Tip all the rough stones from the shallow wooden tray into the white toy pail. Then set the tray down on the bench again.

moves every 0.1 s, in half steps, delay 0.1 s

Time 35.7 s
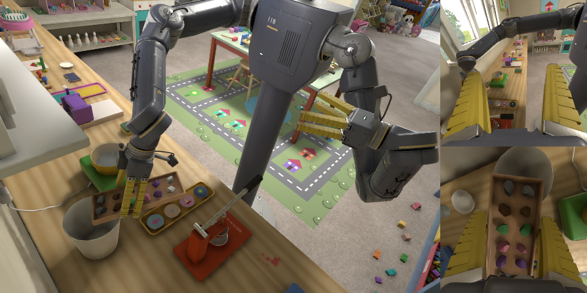C540 R459650367482596478470516594095e469569462 L568581397419507558559501581111e651646399

R483488474490536475500
R483490474490540478500
R485492475491542481500
R488494478492542482500
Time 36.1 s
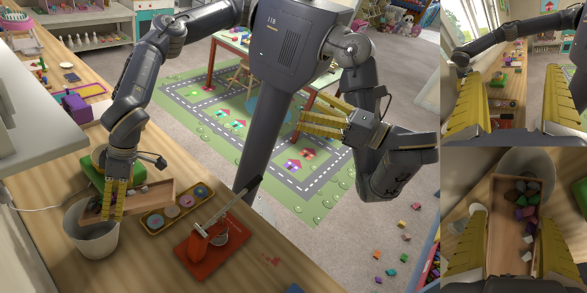C540 R455649361492596475502525597095e473574459 L568581397419507559559501581111e651646399

R486492479491544483500
R486494482491544486500
R485494484489544488500
R485494484489544488500
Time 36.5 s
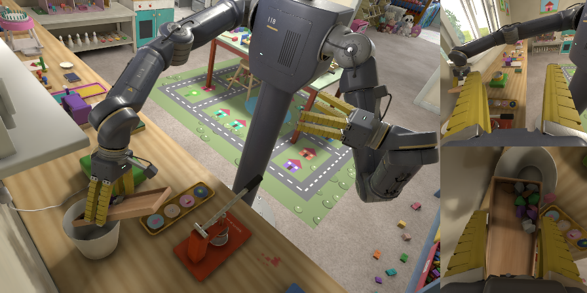C540 R452647357494595470541530586095e478577457 L568581397419507559559501581111e651646399

R485494487491544486500
R487494488492546488500
R484494488491546489500
R485496489488544489500
